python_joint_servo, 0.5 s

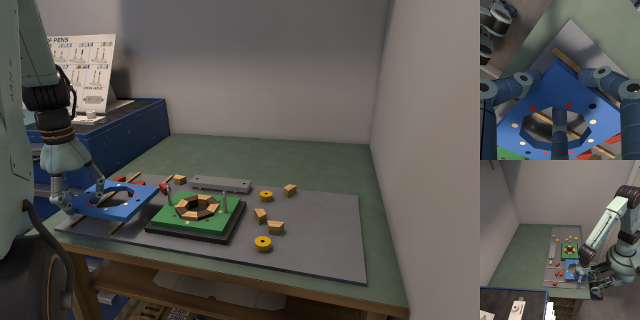R joints -39 15 113 -9 43 35, 326 273 67, 1 1 -100, 98 18 1, 44, tips 0 -30 146, 26 14 146, -26 14 146. Torso joints 190. Base. Camera -138 -256 417, 87 27 -41, 28 -96 -4
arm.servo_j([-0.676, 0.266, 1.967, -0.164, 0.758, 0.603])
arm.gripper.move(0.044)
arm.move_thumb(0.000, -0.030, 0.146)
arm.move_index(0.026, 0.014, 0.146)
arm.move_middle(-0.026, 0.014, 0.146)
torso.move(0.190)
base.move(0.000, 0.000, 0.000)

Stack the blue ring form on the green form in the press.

arm.servo_j([-0.512, 0.060, 1.987, -0.112, 0.929, 0.374])
arm.gripper.move(0.029)
arm.move_thumb(0.000, -0.012, 0.138)
arm.move_index(0.003, 0.002, 0.134)
arm.move_middle(-0.001, 0.001, 0.134)
